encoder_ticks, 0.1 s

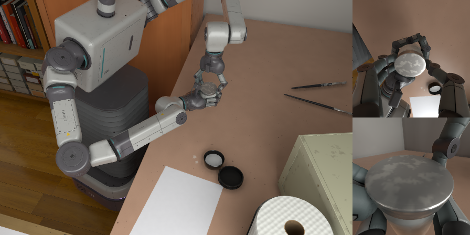R joints 71 42 -70 113 -132 13 -74, 569 98 902, 46 88 -12, 88 -47 1, 0, tips 0 -9 141, 12 2 141, -12 1 142. L joints 142 26 -119 94 -59 78 57, 548 57 952, 0 0 -100, 100 0 0, 54, tips 0 35 145, 12 -36 146, -12 -37 146. Torso joints 132. Camera 919 -801 1728, -36 60 -71, 85 53 1
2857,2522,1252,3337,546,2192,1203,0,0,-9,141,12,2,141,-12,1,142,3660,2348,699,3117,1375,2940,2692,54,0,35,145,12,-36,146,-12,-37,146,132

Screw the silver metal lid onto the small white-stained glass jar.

2867,2524,1249,3342,553,2203,1203,1,0,12,130,12,-7,138,-12,-12,136,3632,2355,729,3113,1348,2957,2493,39,0,1,133,12,-8,139,-12,-8,139,132
